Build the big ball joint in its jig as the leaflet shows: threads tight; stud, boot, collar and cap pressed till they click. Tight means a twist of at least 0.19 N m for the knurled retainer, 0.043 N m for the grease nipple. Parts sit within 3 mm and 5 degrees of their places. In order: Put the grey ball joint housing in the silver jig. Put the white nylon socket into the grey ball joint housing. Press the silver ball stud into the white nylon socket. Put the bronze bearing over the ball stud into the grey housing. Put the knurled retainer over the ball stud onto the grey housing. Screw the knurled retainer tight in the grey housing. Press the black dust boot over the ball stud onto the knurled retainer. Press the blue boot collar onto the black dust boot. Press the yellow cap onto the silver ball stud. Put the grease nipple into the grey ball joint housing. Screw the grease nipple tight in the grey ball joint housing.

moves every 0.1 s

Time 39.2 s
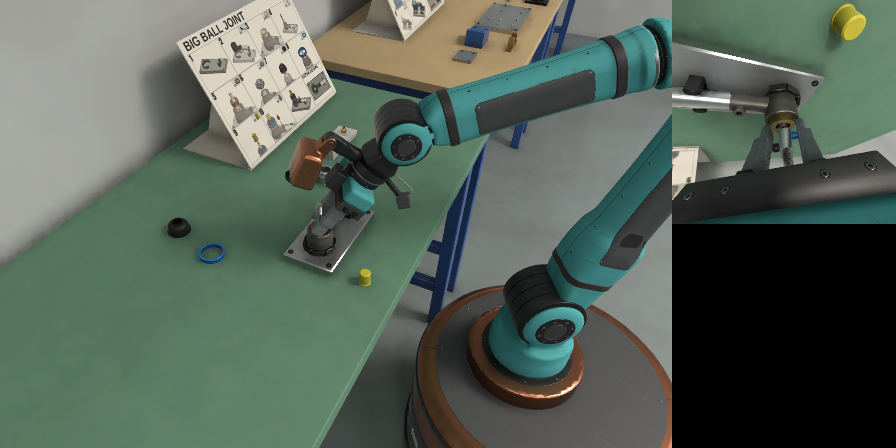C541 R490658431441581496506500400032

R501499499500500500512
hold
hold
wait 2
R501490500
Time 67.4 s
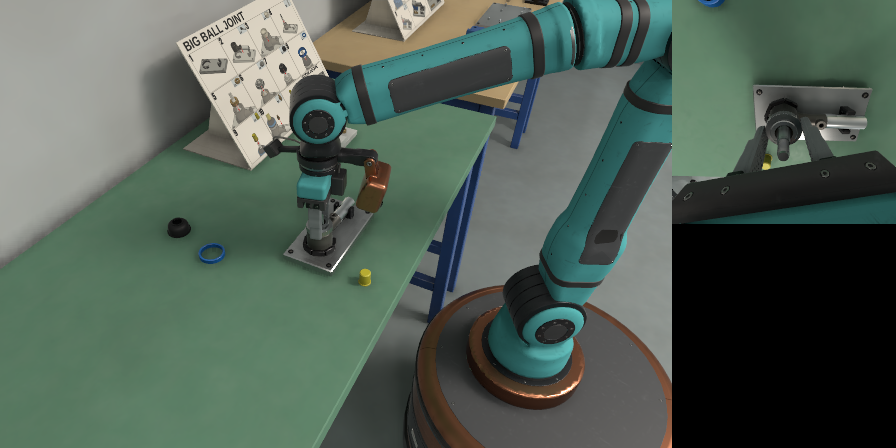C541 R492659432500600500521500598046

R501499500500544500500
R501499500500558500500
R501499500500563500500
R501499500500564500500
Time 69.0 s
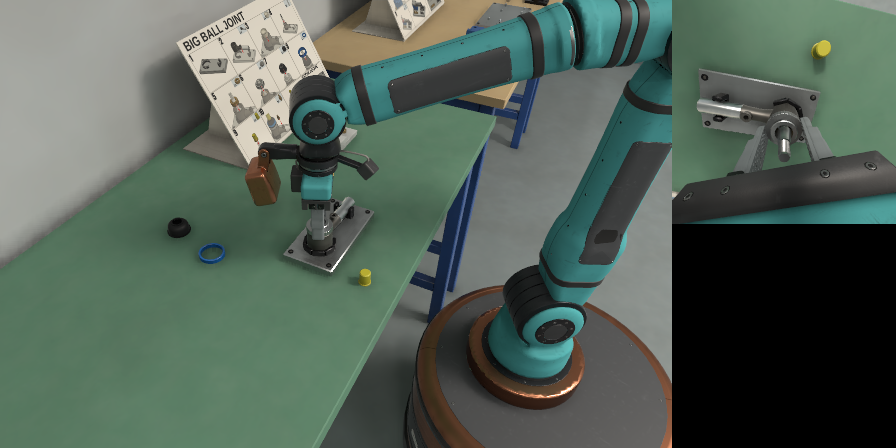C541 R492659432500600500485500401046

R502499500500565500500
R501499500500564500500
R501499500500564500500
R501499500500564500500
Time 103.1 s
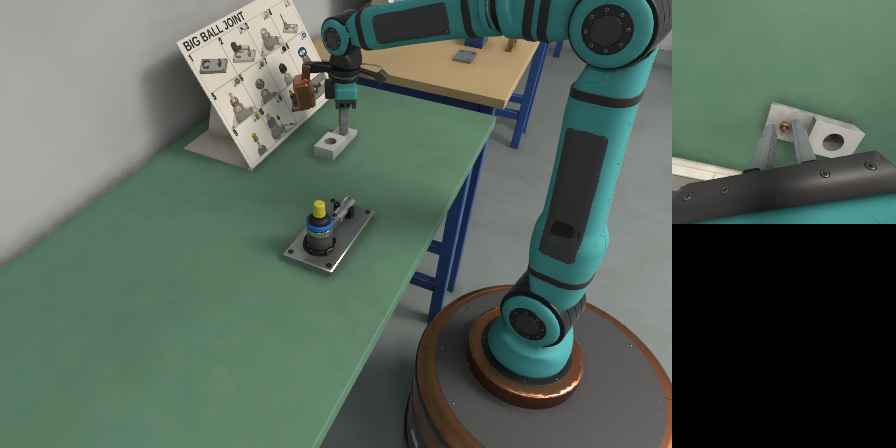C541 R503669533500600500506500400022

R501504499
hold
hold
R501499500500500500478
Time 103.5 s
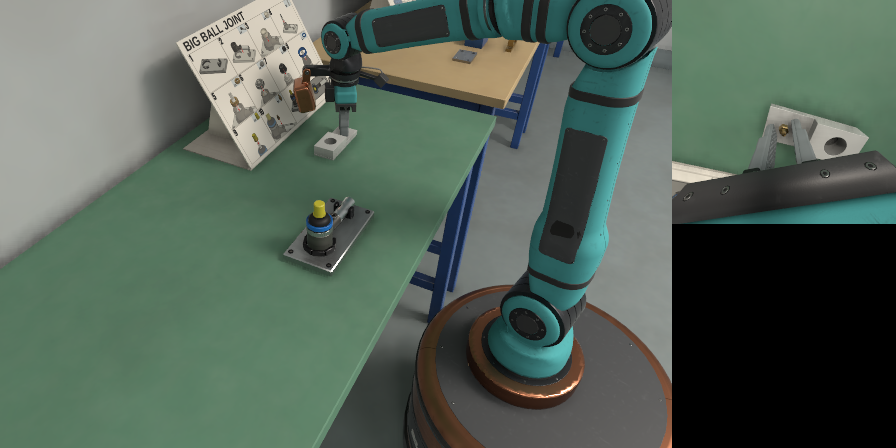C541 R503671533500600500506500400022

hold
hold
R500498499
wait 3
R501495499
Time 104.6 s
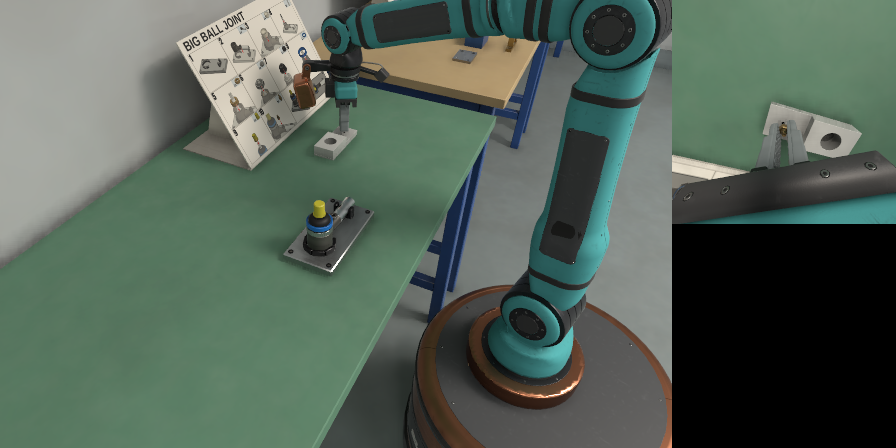C541 R503667532500600500507500400011

R498484469500490500500
R498483453500486500500
R497484443500484500500
R496486438500482500500
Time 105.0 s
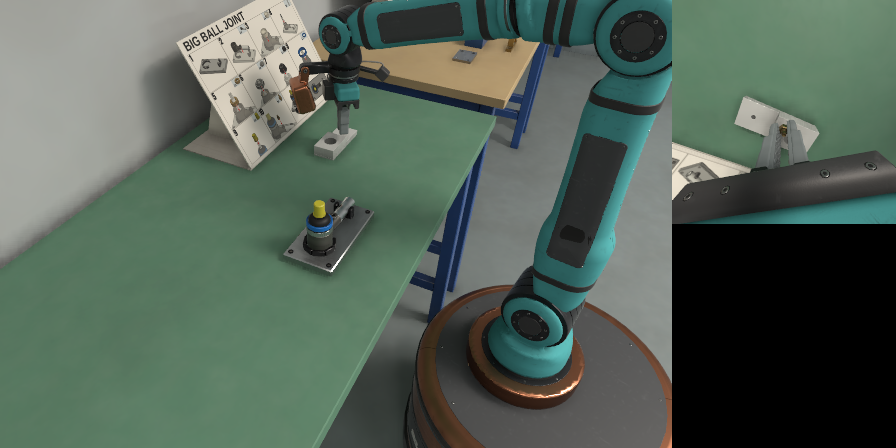C541 R502662518500600501523500403011

R496487436499482500500
R497488435499482500500
R497489435499482501500
R496490435499481501500
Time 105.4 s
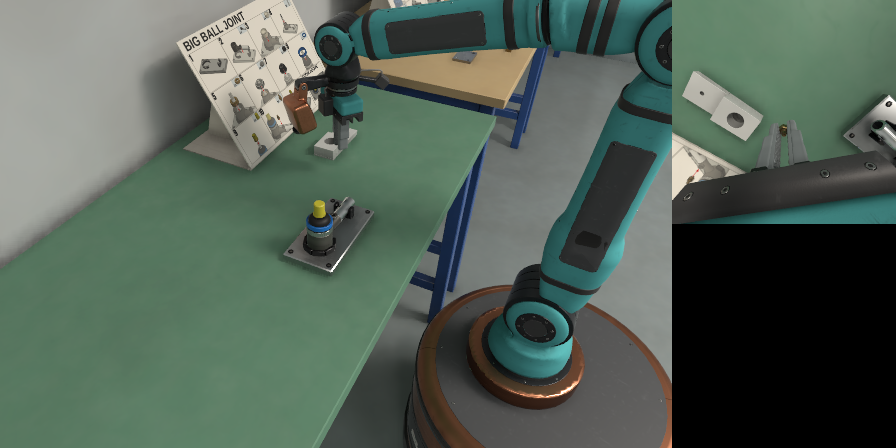C541 R501658498500600501542501409011

R496491435499481500500
R496491435499482500500
R497492435499482500500
R497493435499482500500
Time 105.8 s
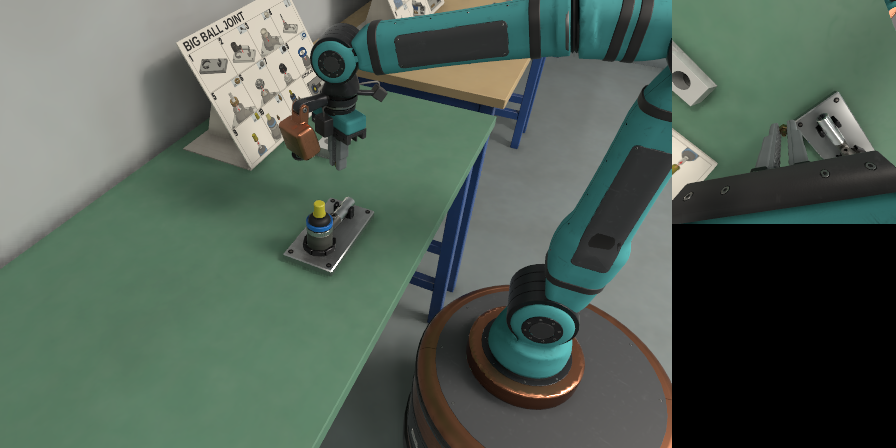C541 R500655471500600501564501423011

R496495436499482500500
R496498439498483500500
R497501446498485500500
R498506462499489500500
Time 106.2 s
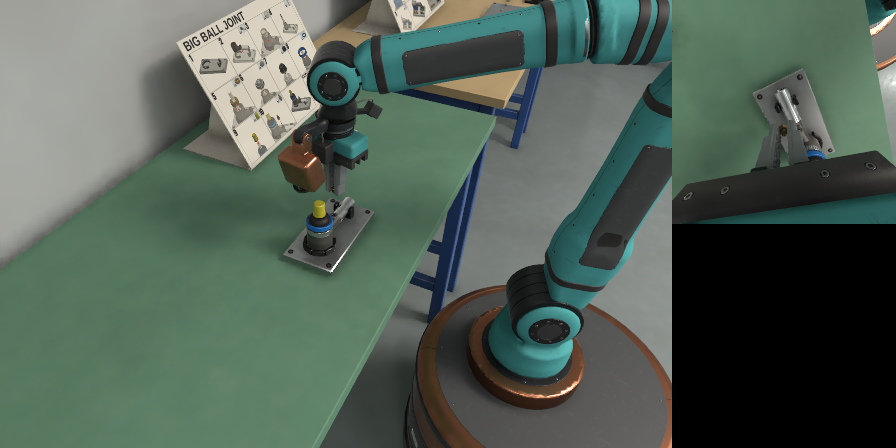C541 R498654449500600501579500439011

R499510477499494500500
R500509490
hold
hold
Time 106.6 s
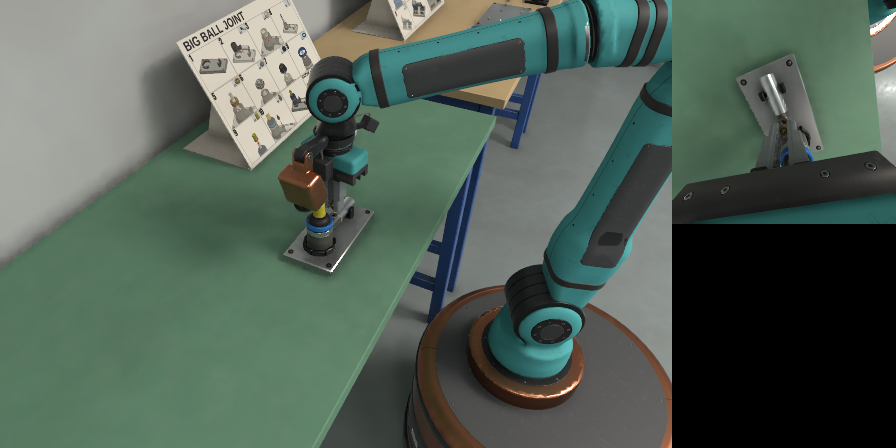C541 R498657444500600500582500443011

hold
R501503501
R501508501
R501510501
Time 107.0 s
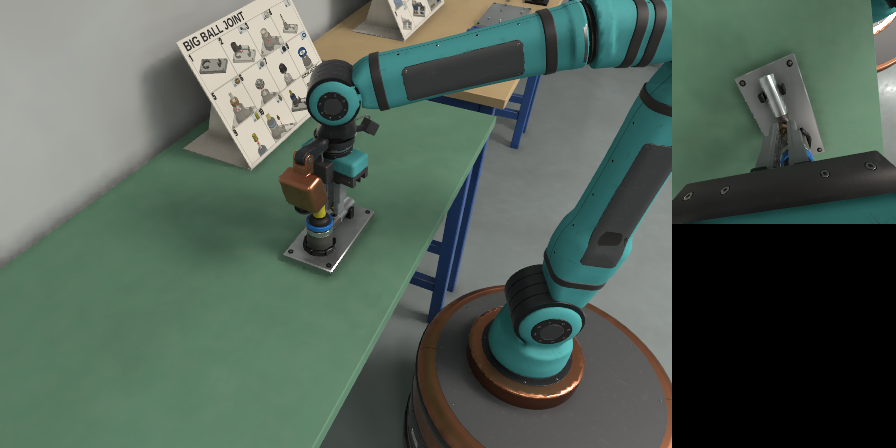C541 R498659444500600500582499443011

R501508500
R501504500
hold
hold
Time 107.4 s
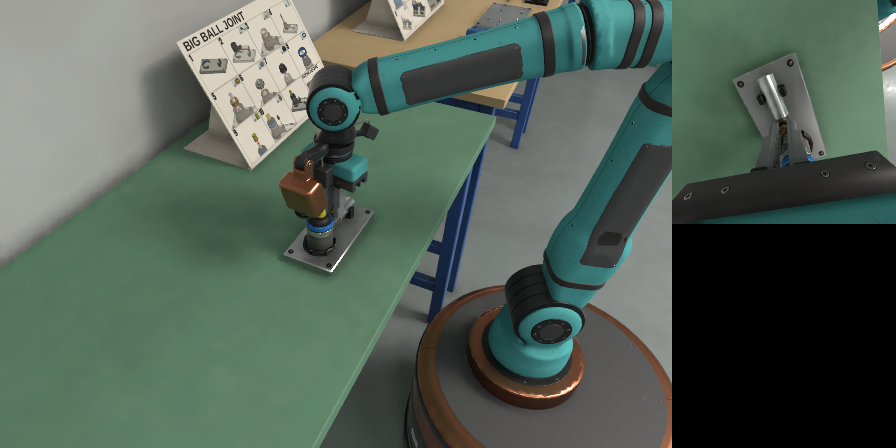C541 R498661444500600500582500443011

R501499500500520500500
R501499499500541500500
R501499499500555500500
R501499499500558500500
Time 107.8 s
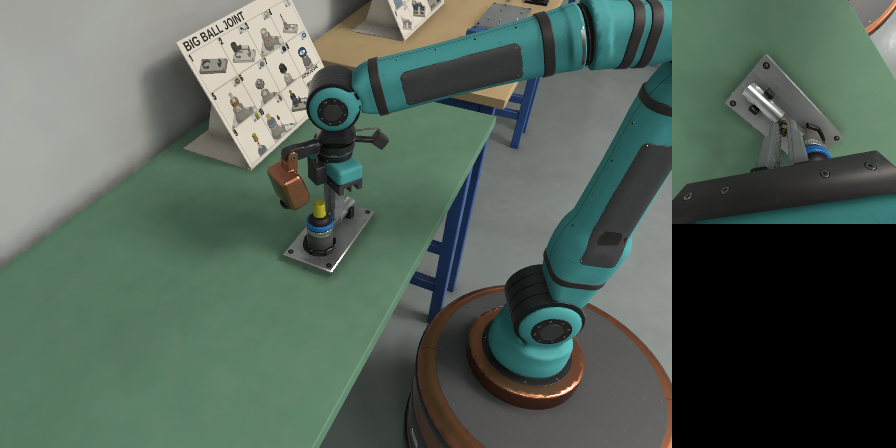C541 R498661444500600500545500411011

R501499499500559500500
R501499499500559500500
R500499499500559500500
R500499499500559500500
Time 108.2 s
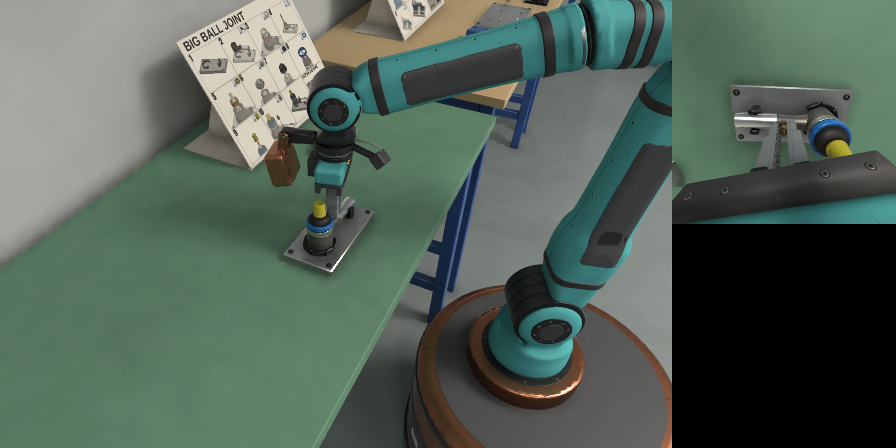C541 R498661444500600500472500404011

R500499500500559500500
R500499500500559500500
R500498500500559500500
R500498500500559500500
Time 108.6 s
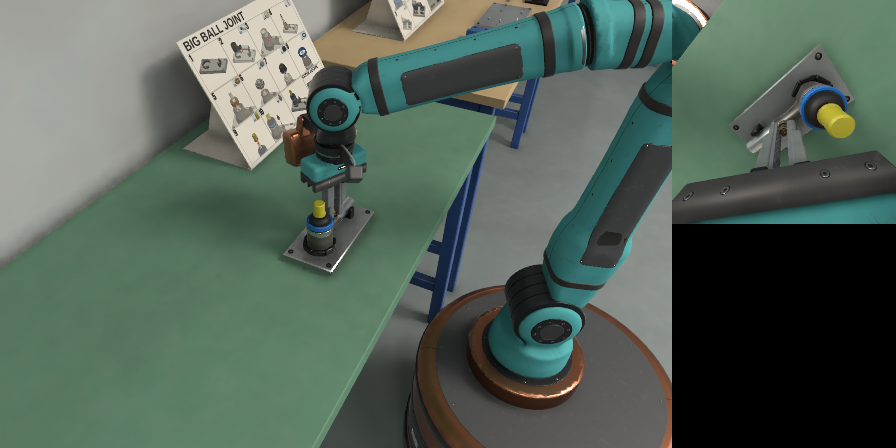C541 R498661444500600500414500449011

R501498499500559500500
R501498499500559500500
R501498499500559500500
R501498500500559500500
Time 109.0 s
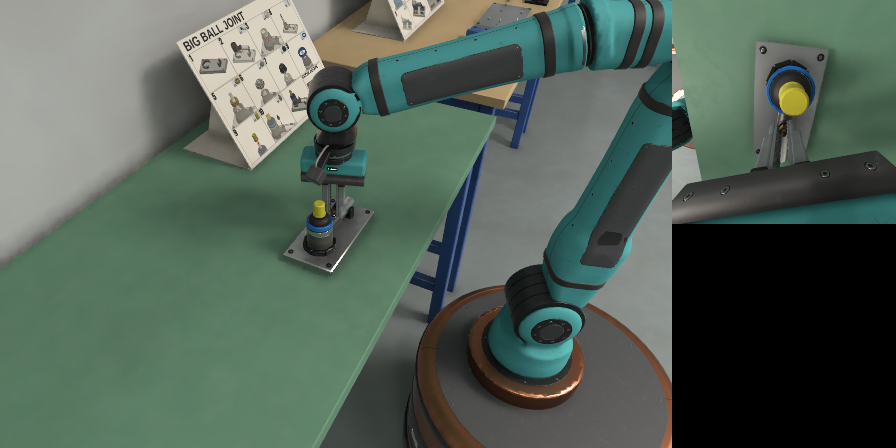C541 R498661444500600501402500521011

R501498500499559500500
R501498500499555500500
R501498500500538500500
hold
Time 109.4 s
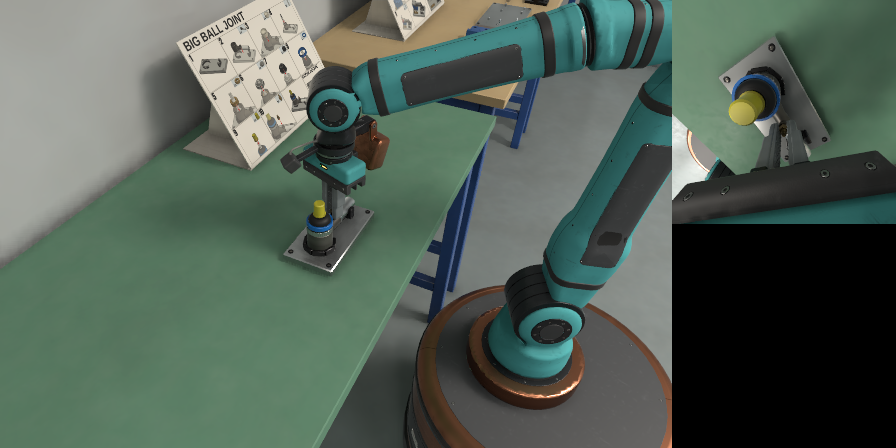C541 R498661444500600501431500572011

R501498500500505500500
hold
hold
R501498500500500500514
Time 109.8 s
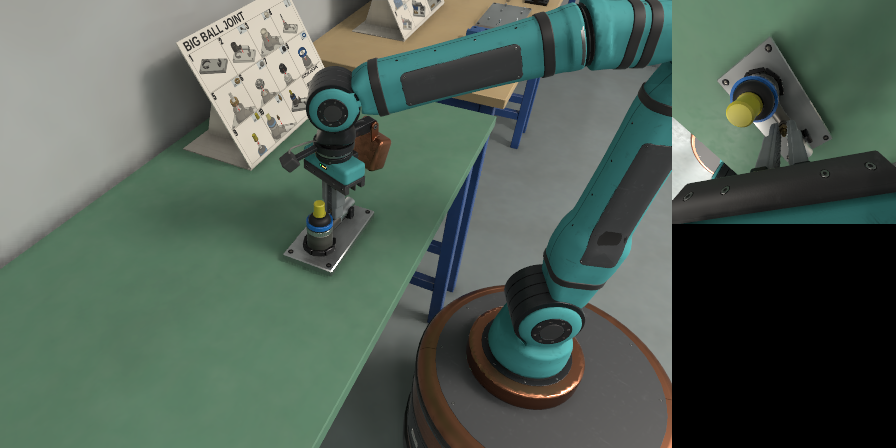C541 R498661444500600500432500574011

R501498500500500500511
hold
hold
R500499500500496500500
R501499500500478500500
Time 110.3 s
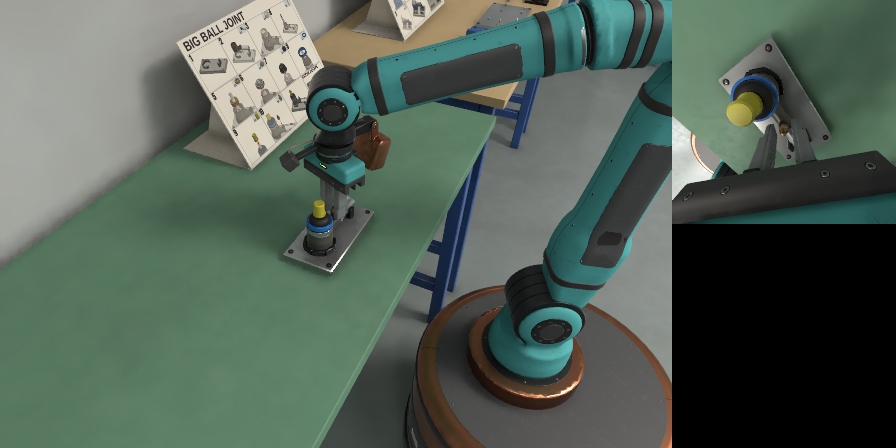C541 R498661444500600500432500573022

R501499500500457500500
R502499500500442500500
R501499500500437501500
R501499500500436501500
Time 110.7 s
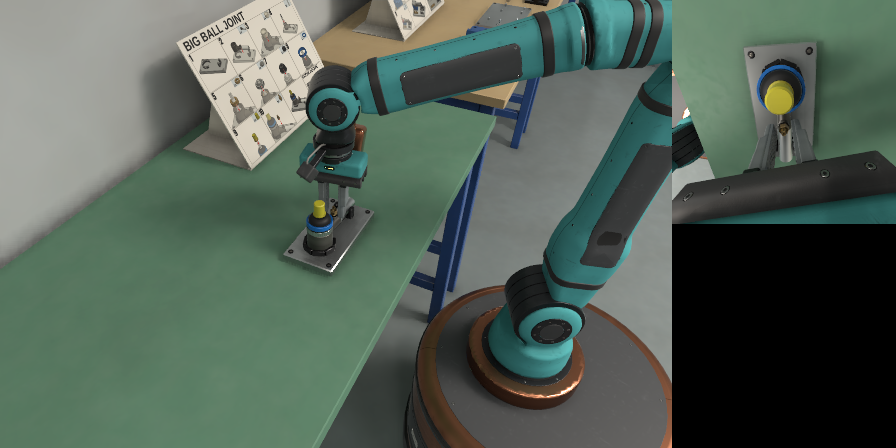C541 R498661444501600500404500529022

R501498500500436501500
R501499500500437500500
R501499500500437500500
R501499500500437500500
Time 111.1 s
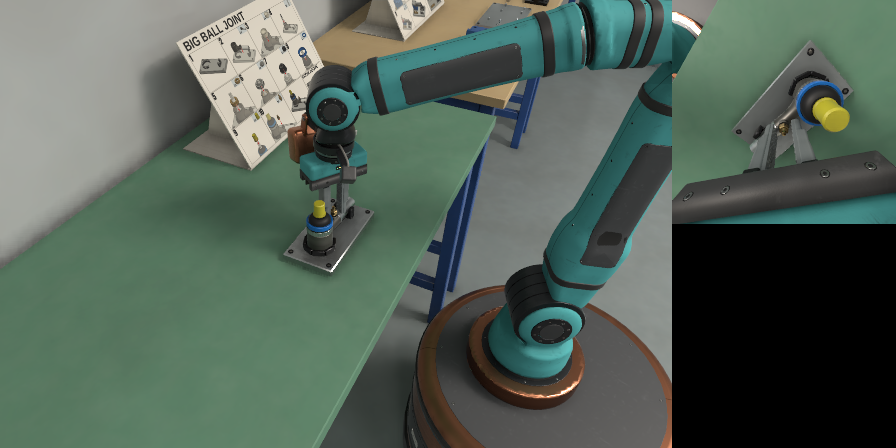C541 R498661444500600500413500451022

R501498500500436501500
R501499500500436501500
R501499500500437501500
R501499500500437500500
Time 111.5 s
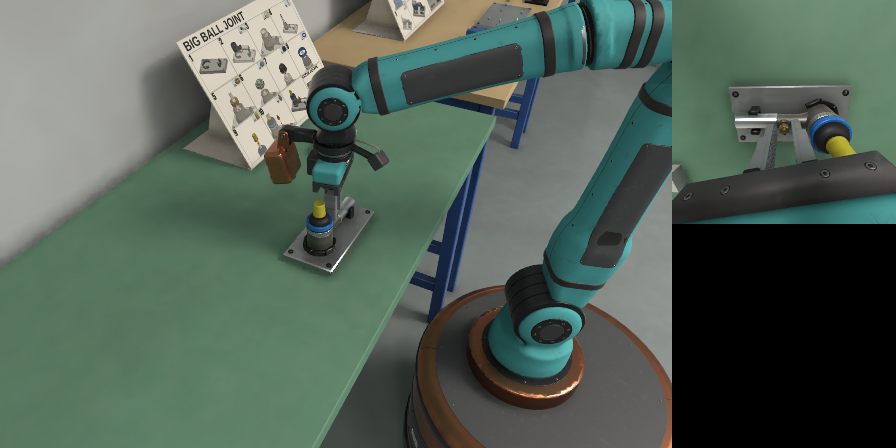C541 R498661444500600500485500401022

R501499499500437500500
R501499499500436500500
R501499500500436500500
R501499500500436500500
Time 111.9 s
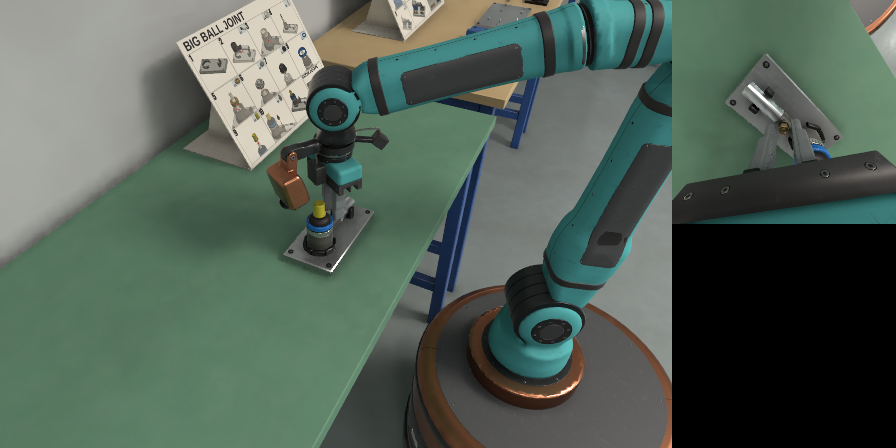C541 R498661444500600500553500415022

R501499500500437500500
R501499500500437500500
R501499500500437500500
R501499500500436500500
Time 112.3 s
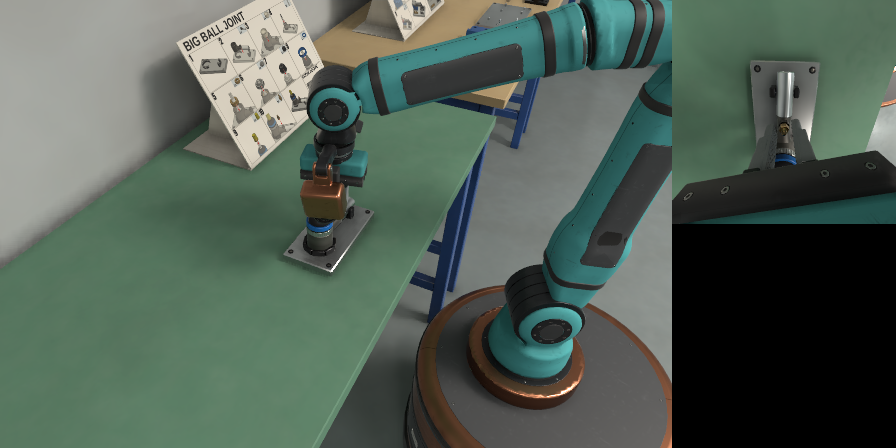C541 R498661444500600500599500489022

R501499500500436500500
R501499500500437500500
R501499500500437500500
R501499500500437500500
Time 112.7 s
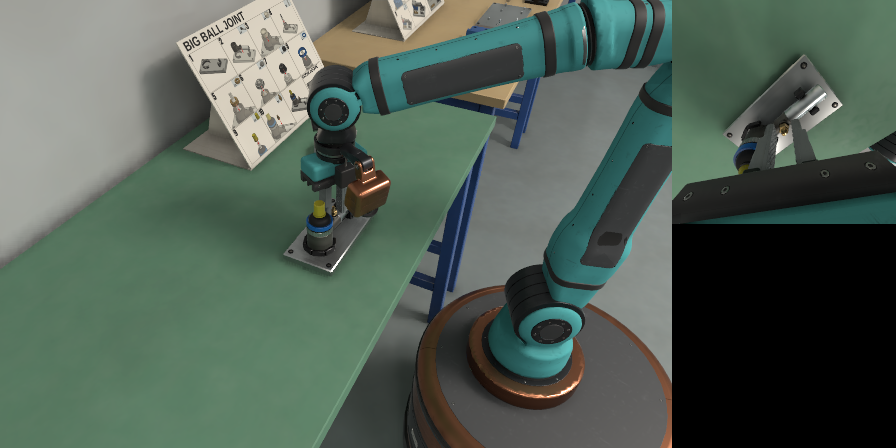C541 R498661444500600500577500564022

R501499500500440500500
R501499500500459500500
R501499500501480500500
hold
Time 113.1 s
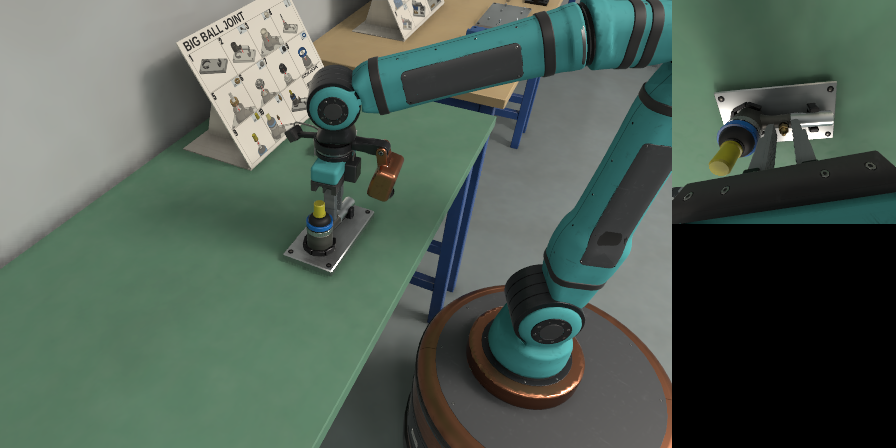C541 R498661444500600499532501595022

R501499499500499500487
hold
hold
hold
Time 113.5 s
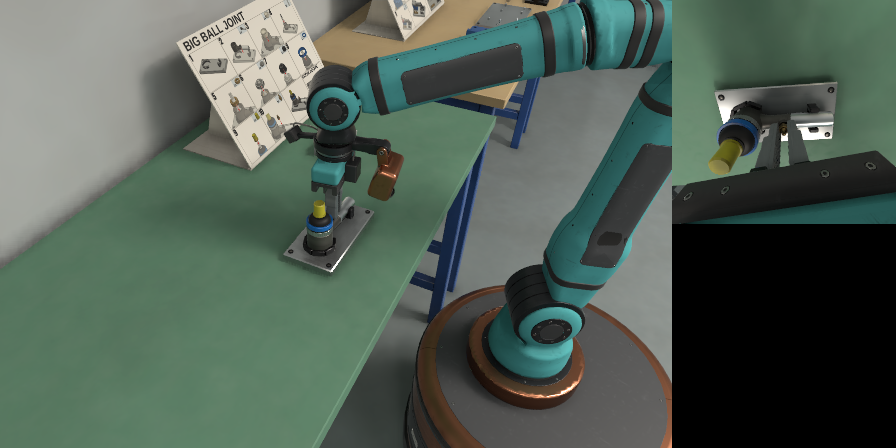C541 R498661444500600500530500595011

R500499500500504500500
R500499500500523500497
R500499500500544500497
R501499500500558500500
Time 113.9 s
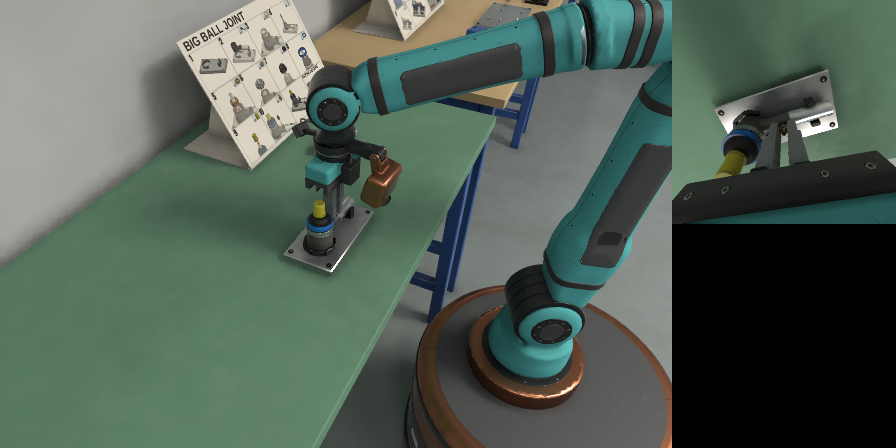C541 R498661444500600500560500580011

R501499500500563500500
R501499500500564500500
R501499500500564500500
R501499500500563500500
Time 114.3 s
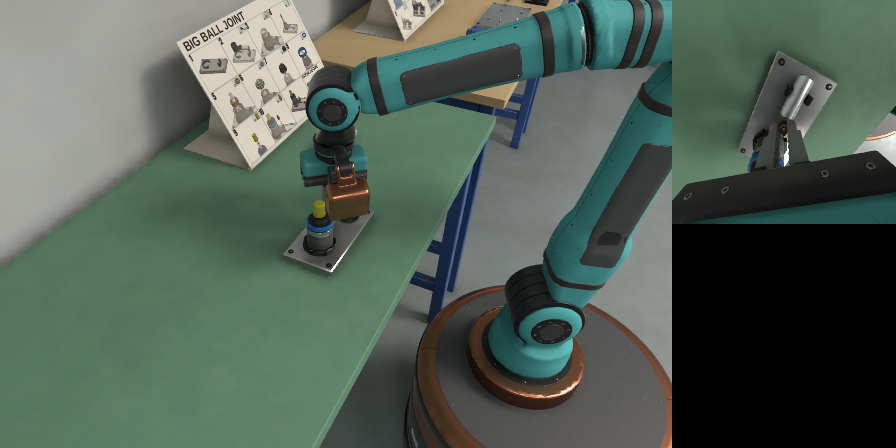C541 R498661444500600500599499512011

R501499500500563500500
R501499500500563501500
R501499500500564501500
R501499500500564501500
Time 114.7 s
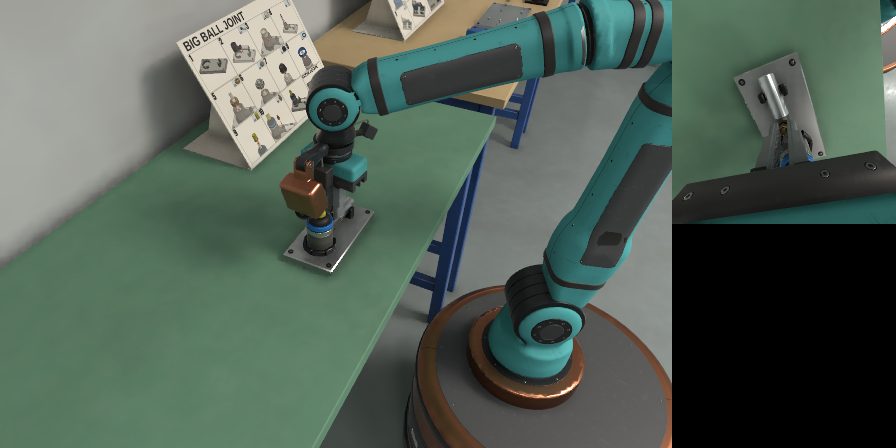C541 R498661444500600500577500437011

R501499500499564500500
R501499500500563500500
R501499500500563500500
R501499500500563500500
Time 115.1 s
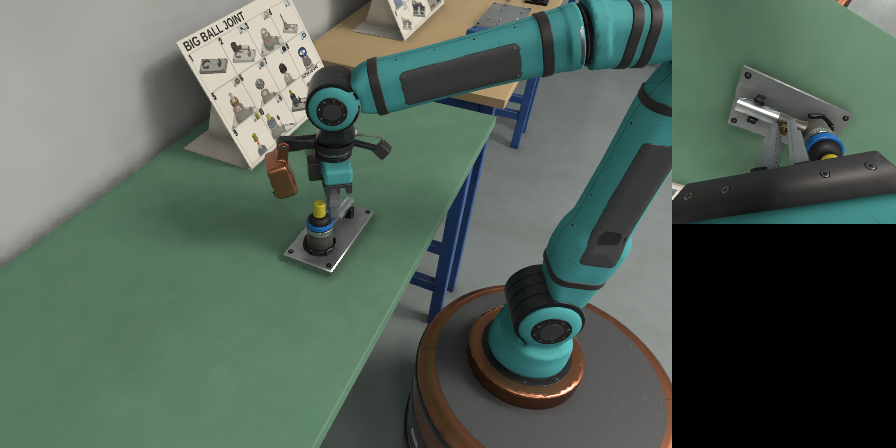C541 R498661444500600500508500400011

R501499500500564500500
R501499500500564500500
R501499500500563500500
R501499499500563500500
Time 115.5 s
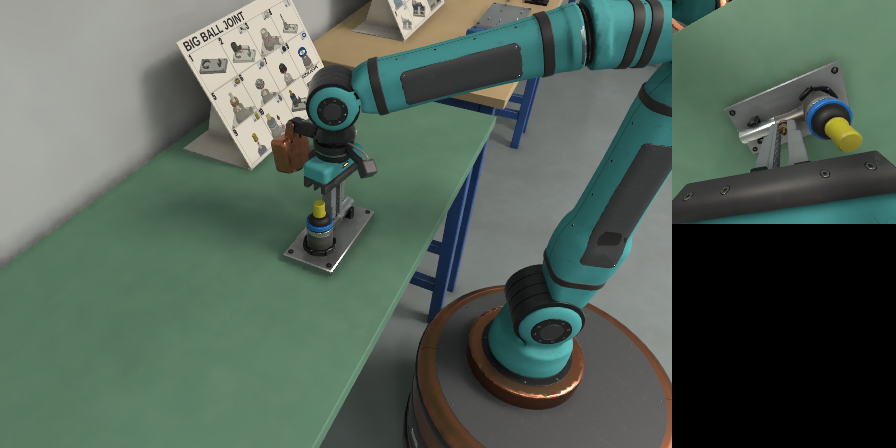C541 R498661444500600499434499425011

R501499499500563500500
R501499499500564500500
R501499499500564499500
R501499499500564499500
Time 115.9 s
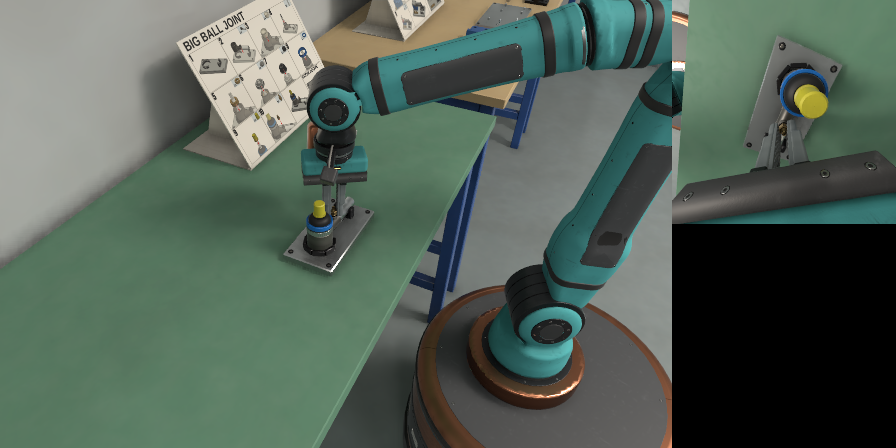C541 R498661444500600500400500496011

R501499500500563499500
R501499500500563500500
R501499500500560500500
R501499500500541500500
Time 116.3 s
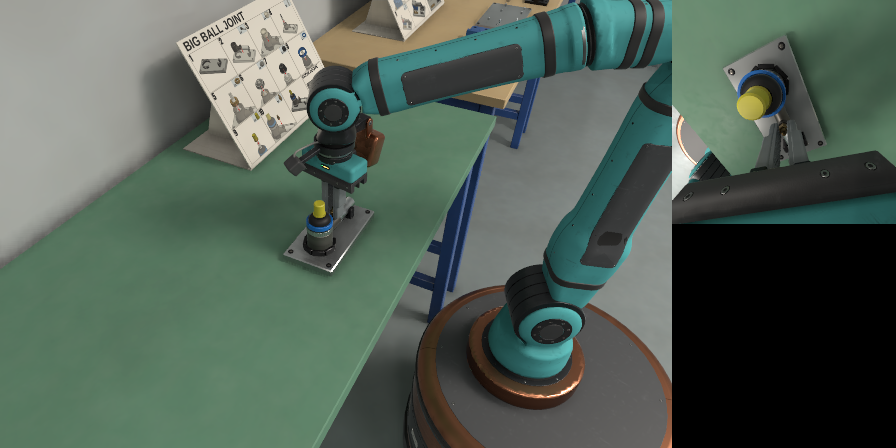C541 R498661444500600500426500567011

R501499500500520500500
hold
hold
hold
R501499500500500500511
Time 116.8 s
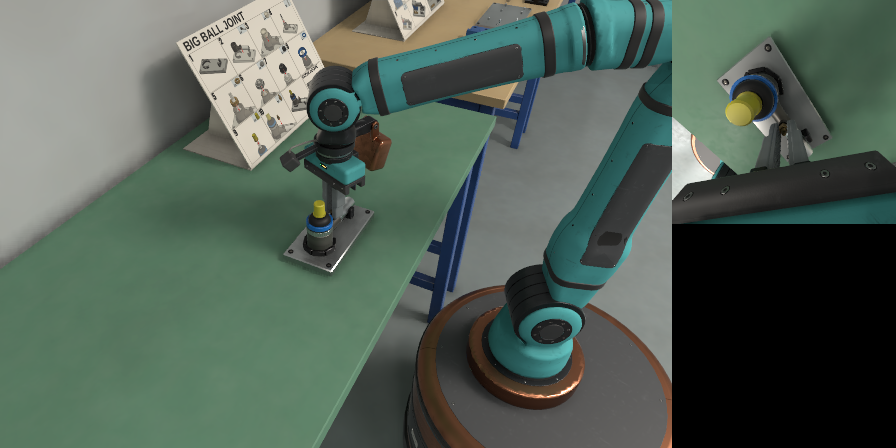C541 R498661444500600500433500574011

hold
hold
hold
R501499499500496500500
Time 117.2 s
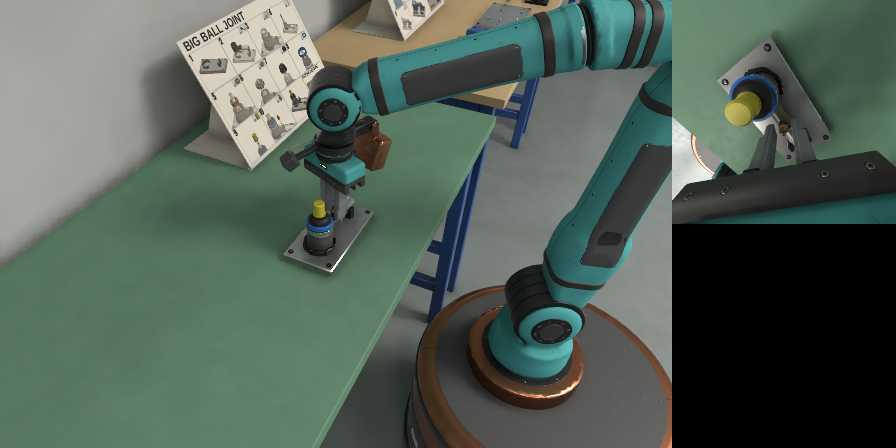C541 R498661444500600500433500574022

R501499499500477500500
R501499500500456500500
R501499500500442500500
R501499500500438500500
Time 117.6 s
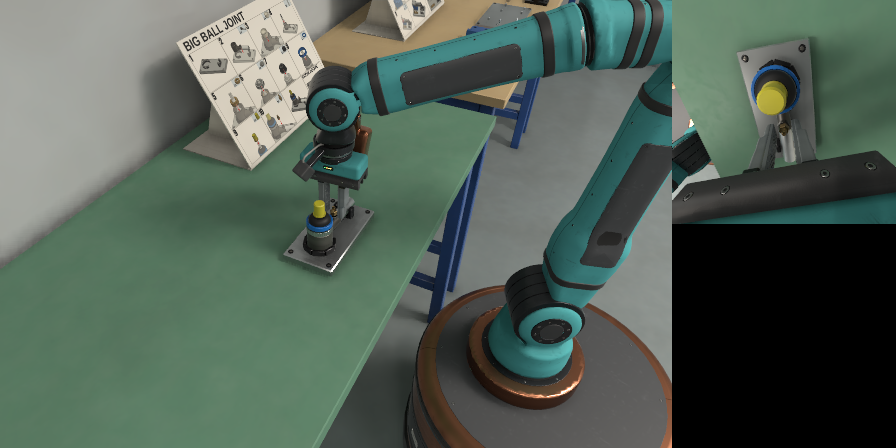C541 R498661444500600500404500529022

R501498500500437501500
R501498500500436501500
R501499500500436501500
R501499500500436500500
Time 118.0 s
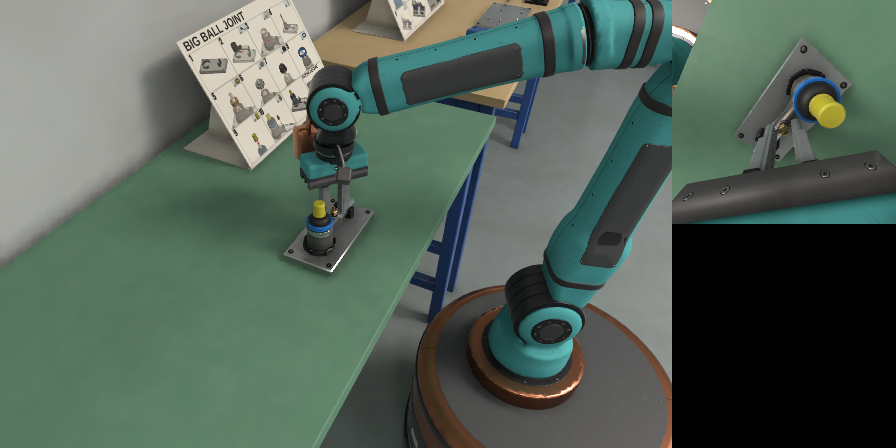C541 R498661444500600500413500451022

R501499500500437500500
R501499500500437501500
R501499500500437501500
R501499500500436501500
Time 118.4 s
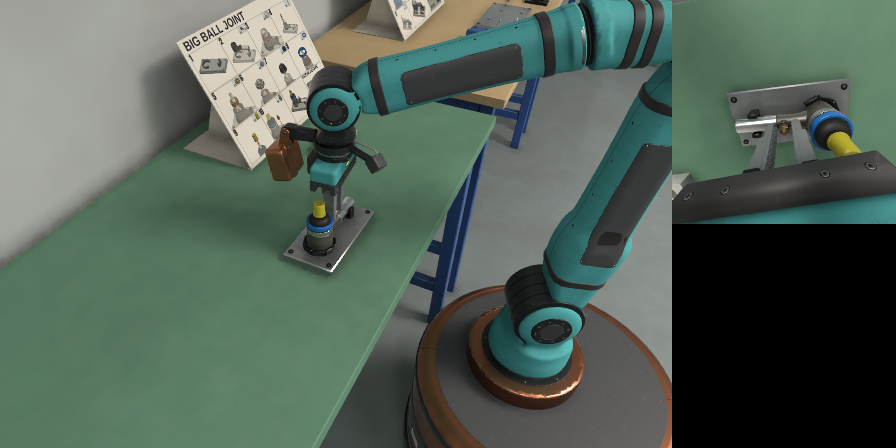C541 R498661444500600500475500403022

R501499500500436500500
R501499500500436500500
R501499500500437500500
R501499500500437500500
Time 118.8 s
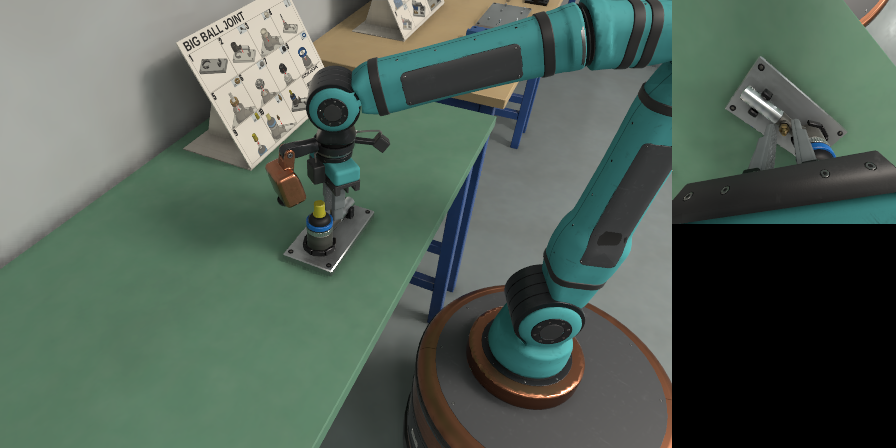C541 R498661444500600500553500415022

R501499499500437500500
R501499499500436500500
R501499500500436500500
R501499500500437500500
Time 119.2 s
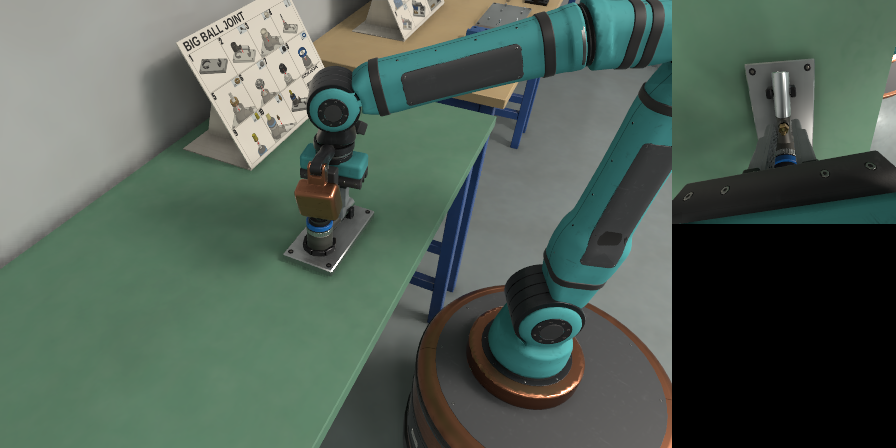C541 R498661444500600500598500479022

R501499500500437500500
R501499500500437500500
R501499500500436500500
R500499500500436500500
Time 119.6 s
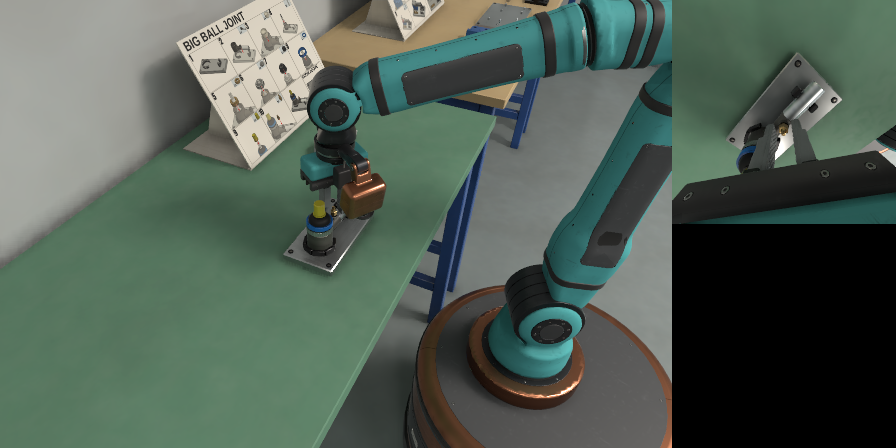C541 R498661444500600500583500556022

R500499500500436500500
R501499500500441500500
R501499500500459500500
hold
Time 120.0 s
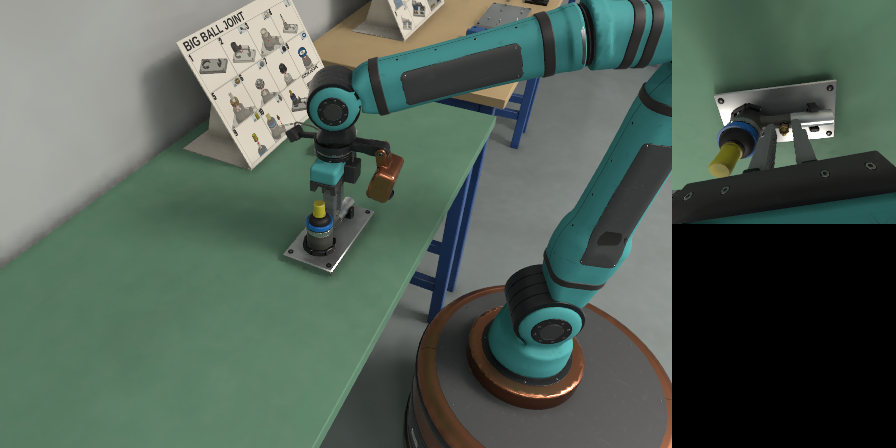C541 R498661444500600499532501595022

hold
R501499500501500500487
hold
R501499500500500500500
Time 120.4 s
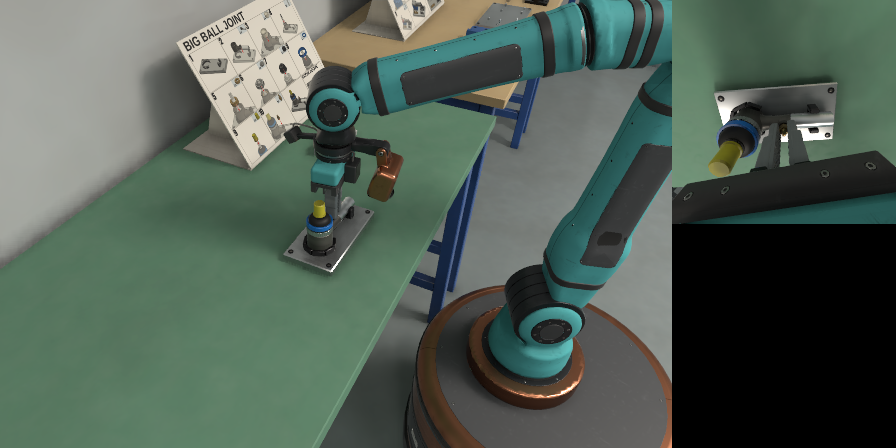C541 R498661444500600500530500595012

R501499500500500500497
R501499500500504500497
R501499500500522500497
R501499500500543500500
R501499500500558500500
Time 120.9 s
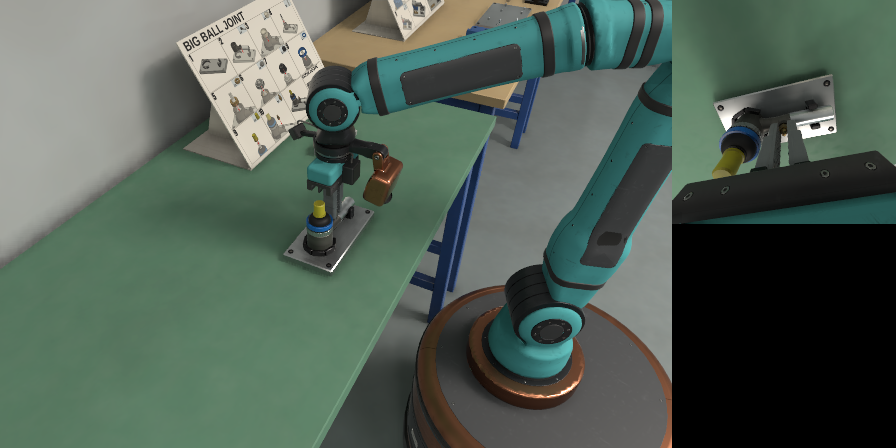C541 R498661444500600500552500585011

R501499500500563500500
R501499499500564500500
R501499499500564500500
R501499499499564500500
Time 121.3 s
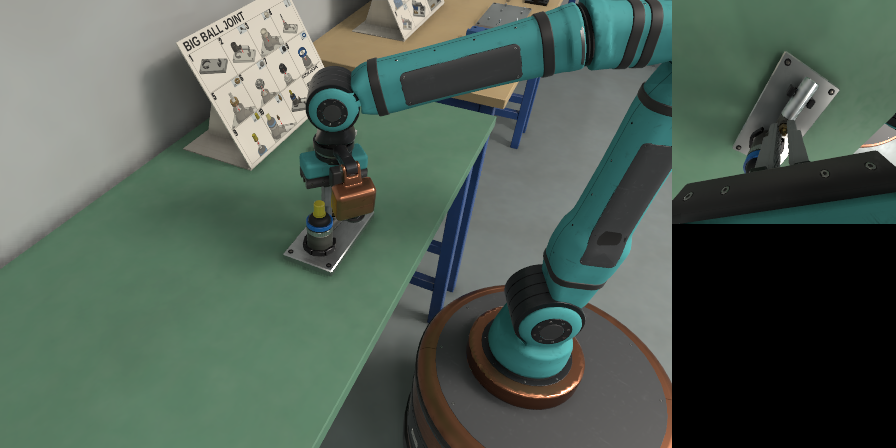C541 R498661444501600500598499522011

R501499500499563501500
R501499500500563501500
R501499500500563500500
R501499500500564500500
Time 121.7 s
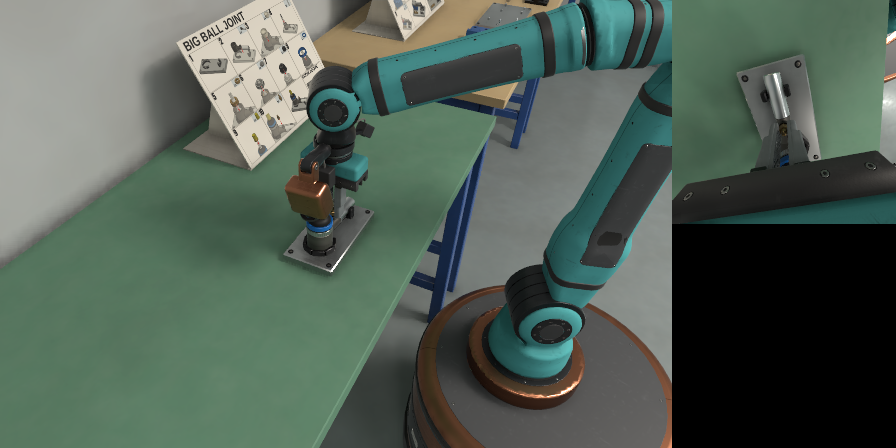C541 R498661444500600500583500445011

R501499500500564500500
R501499500500564500500
R501499500500563500500
R501499500500563500500
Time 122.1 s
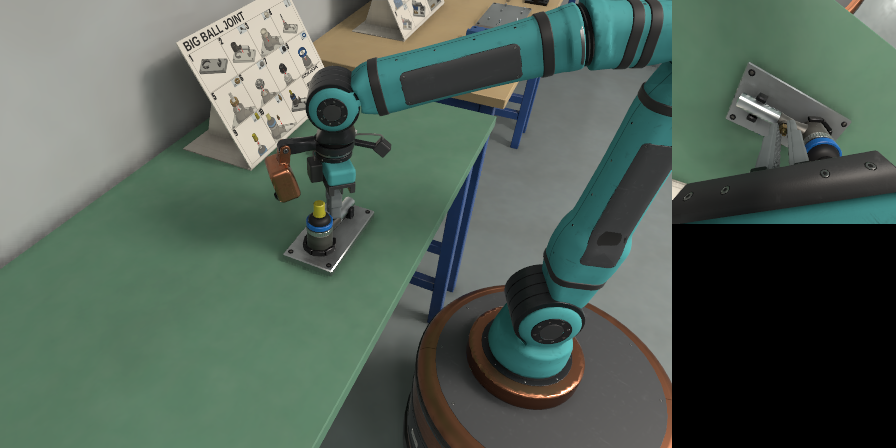C541 R498661444501600500518500402011

R501499500500563500500
R501499500500564500500
R501499500501564500500
R501499500501563500500
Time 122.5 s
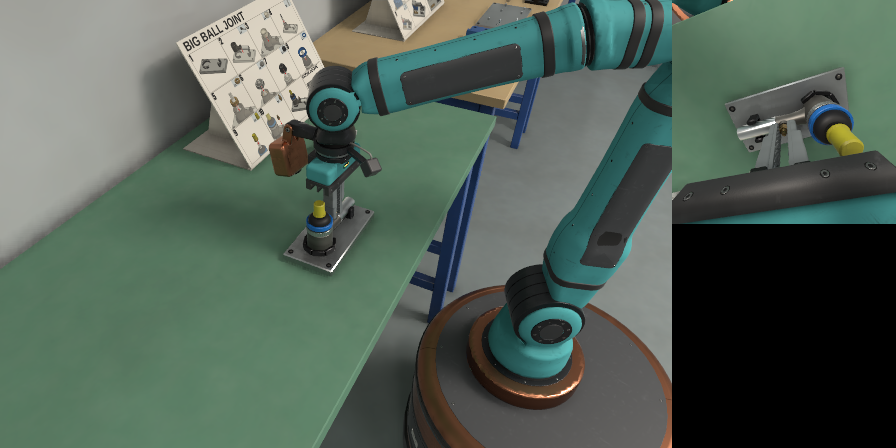C541 R498661444500600499450500414011

R501499500500563500500
R501499500500563500500
R501499500500564500500
R501499500500564499500
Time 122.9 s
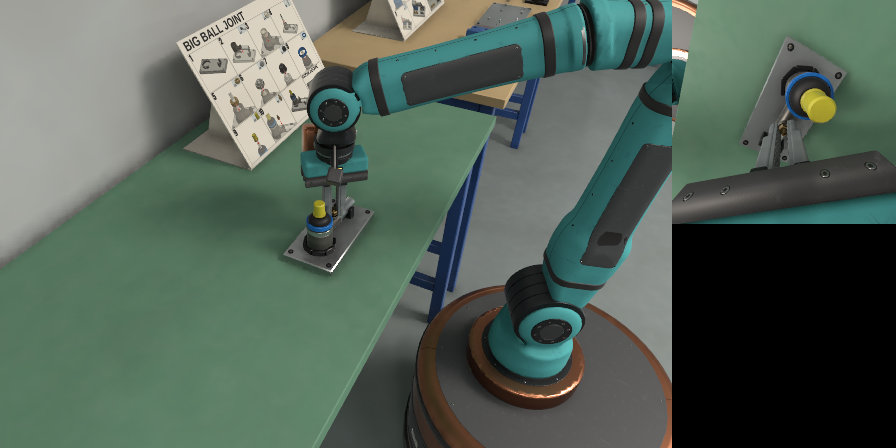C541 R498661444500600500401500486011

R501499500500564499500
R501499500500563499500
R501499500500559500500
R501499500500541500500
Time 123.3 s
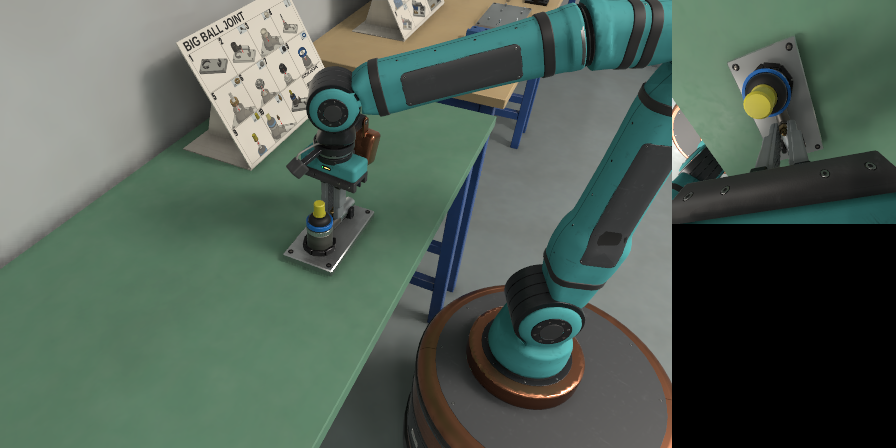C541 R498661444500600500421500561011

R501499500500520500500
hold
hold
hold
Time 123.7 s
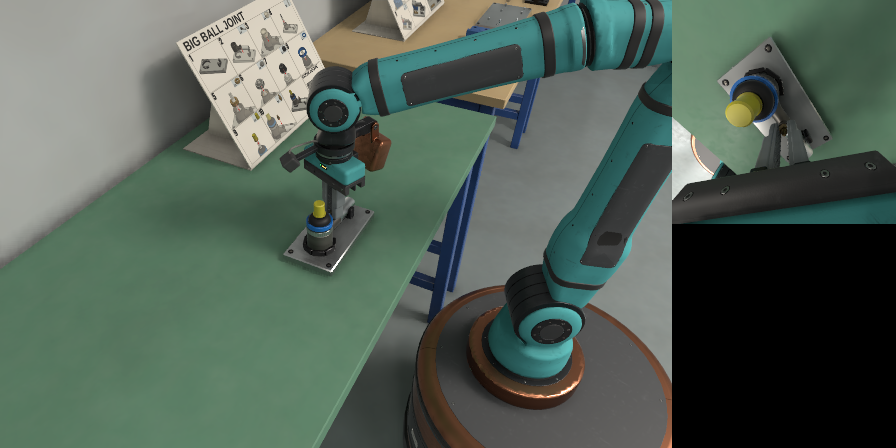C541 R498661444500600500433500574011

R501499500500500500511
hold
hold
hold
